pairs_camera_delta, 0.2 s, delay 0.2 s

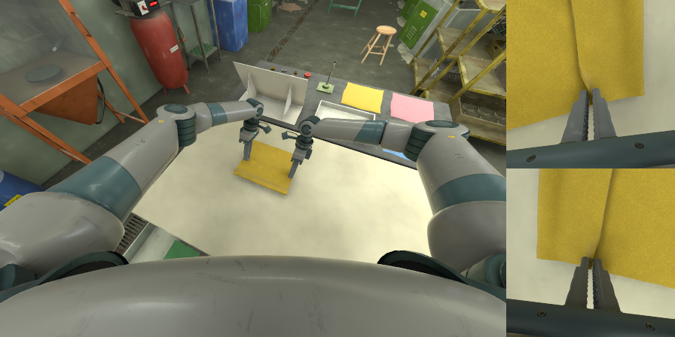R 186 29 820, -13 74 66, 40 -57 72, 8. L -33 -58 875, -13 74 66, -40 57 -72, 8. Base. Head 0 58. Camera 1562, 0 -53 -85

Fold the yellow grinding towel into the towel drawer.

R: position x=+6 y=-15 z=+1 rotation rx=+4.3 ry=+1.6 rz=-1.0 grip=+28 | L: position x=+6 y=-15 z=+1 rotation rx=+4.3 ry=+1.6 rz=-1.0 grip=+28 | base forward=+0 left=+0 turn_left=+0.0
